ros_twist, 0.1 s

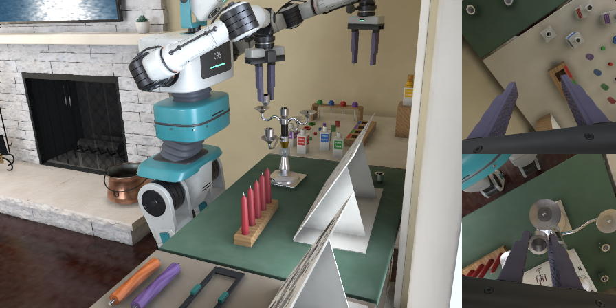R 274 96 1088, 0 -1 -100, 57 82 -1, 29. L 520 480 1159, 0 0 -100, -92 39 0, 70. Base. Camera 857 -1291 1426, -44 83 -34, 89 45 -5

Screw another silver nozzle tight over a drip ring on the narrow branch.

right_twist: {linear: {x: -0.055, y: 0.055, z: -0.016}, angular: {x: -0.07, y: 0.06, z: 0.37}}
right_gripper: {position: 0.018}
left_twist: {linear: {x: 0.000, y: 0.000, z: 0.000}, angular: {x: 0.00, y: 0.00, z: 0.00}}
left_gripper: {position: 0.070}
cmd_vel: {linear: {x: 0.000, y: 0.000}, angular: {z: 0.00}}
